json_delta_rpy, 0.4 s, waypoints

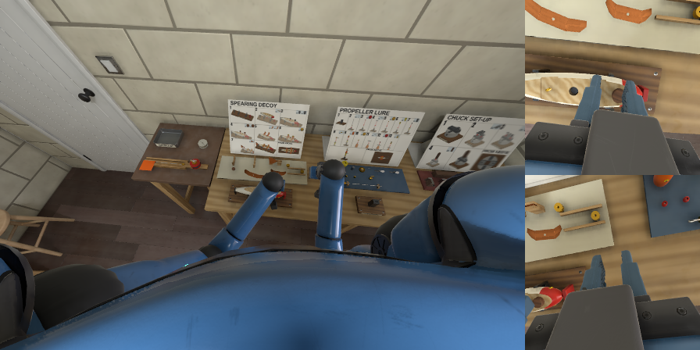R 446 -309 158, 41 -10 -91, -25 -97 0, 25. L 444 -113 115, 38 -12 -92, -31 -95 0, 30. Camera 95 -10 864, 48 -7 -87, -15 -99 0

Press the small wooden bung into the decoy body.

{"right": {"position": {"x": 0.5, "y": -0.1, "z": -0.2}}, "left": {"position": {"x": 107.2, "y": 112.1, "z": -8.2}, "rotation": {"roll": 0.3, "pitch": 0.7, "yaw": 10.3}, "grip": 0.35}}
